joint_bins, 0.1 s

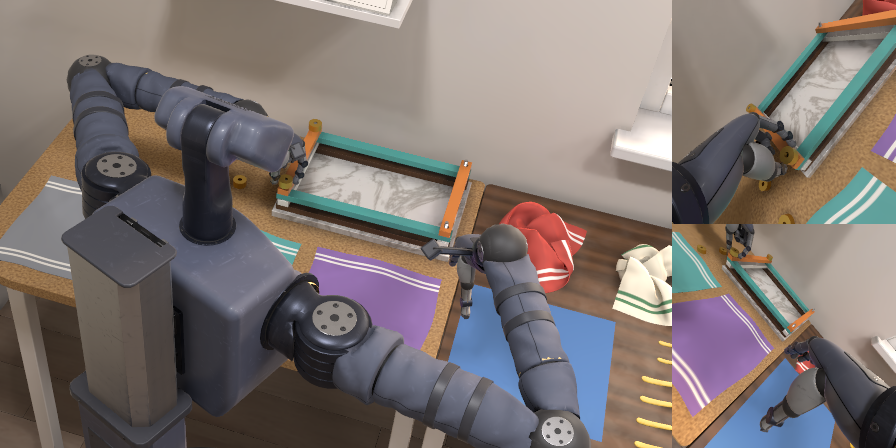R joints 92 83 -78 133 -86 64 -170, 406 -245 932, 0 0 -100, 74 67 0, 96, tips 15 -12 123, 21 106 124, 4 106 125, -13 107 122, -28 104 102. L joints 84 59 -83 135 53 -86 79, 455 195 870, 0 0 -100, -100 -5 0, 3, tips -1 -34 124, 31 -61 125, 6 -44 70, -10 -42 62, -22 -40 56. Torso joints 563. Base. Camera -675 -733 2144, 59 42 -69, 63 -77 8

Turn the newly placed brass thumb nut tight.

128 128 128 128 128 128 128 255 128 128 128 128 128 128 128 128 128 128 128 128 128 128 128 128 128 128 128 128 128 128 29 132 131 128 124 126 128 128 128 128 128 128 128 128 128 128 128 128 128 128
